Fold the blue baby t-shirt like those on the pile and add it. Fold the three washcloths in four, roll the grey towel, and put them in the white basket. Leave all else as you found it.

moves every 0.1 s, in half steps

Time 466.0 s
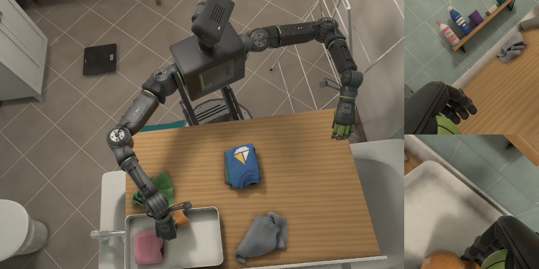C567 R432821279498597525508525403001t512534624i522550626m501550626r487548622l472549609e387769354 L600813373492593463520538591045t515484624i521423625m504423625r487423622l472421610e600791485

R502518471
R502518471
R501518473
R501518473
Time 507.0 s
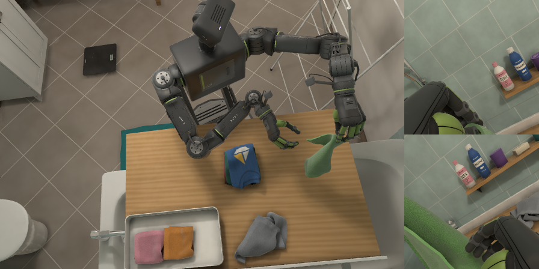C567 R554789358592529473472500404032t515523624i521570625m504571625r488571621l473573609e458798355 L579741339499587451484548586000t514459625i522447626m504450626r487453622l472451609e593759438

hold
hold
hold
hold
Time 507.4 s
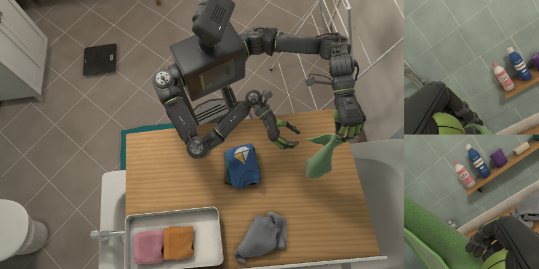C567 R554789358592529473472500404032t515523624i521570625m504571625r488571621l473573609e458798355 L579741339499587451484548586000t514459625i522447626m504450626r487453622l472451609e593759438

hold
hold
hold
hold
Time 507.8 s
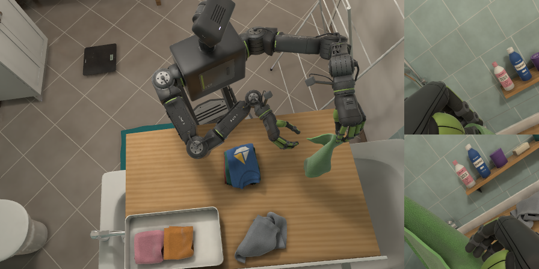C567 R554789358592529473472500404032t515523624i521570625m504571625r488571621l473573609e458798355 L579741339499587451484548586000t514459625i522447626m504450626r487453622l472451609e593759438

hold
hold
hold
hold
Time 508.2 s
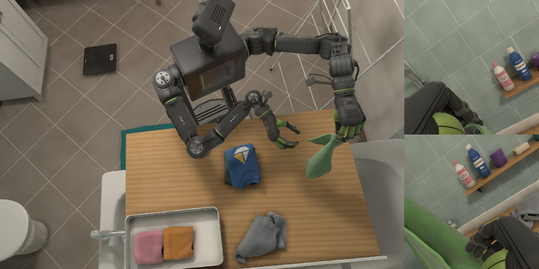C567 R554789358592529473472500404032t515523624i521570625m504571625r488571621l473573609e458798355 L579741339499587451484548586000t514459625i522447626m504450626r487453622l472451609e593759438

R507500499
R520502497
R525502495
R525502495
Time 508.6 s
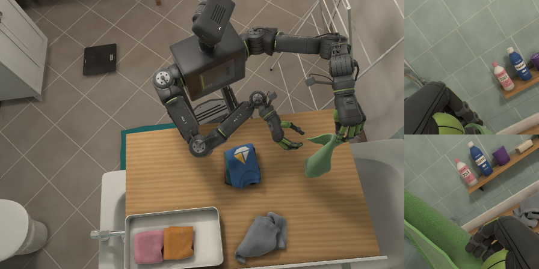C567 R558790357592529473472500404032t515523624i521570625m504571625r488571621l473573609e461798356 L579741339499587451484548586000t514459625i522447626m504450626r487453622l472451609e593759438

R525502495e517488507
R524500497e516478504
R522500496e514476503
R523502494e515482506
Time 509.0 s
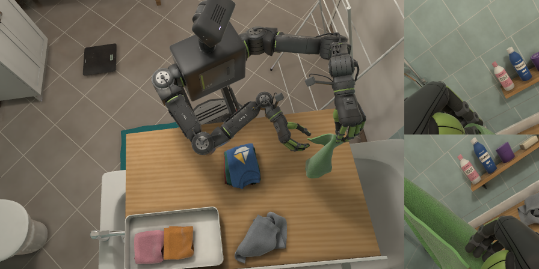C567 R565791356592529473472500404032t515523624i521570625m504571625r488571621l473573609e464794357 L579741339499587451484548586000t514459625i522447626m504450626r487453622l472451609e593759438

R523502494e515482506
R522500498e518486509
R512498499e511492506
R502498501
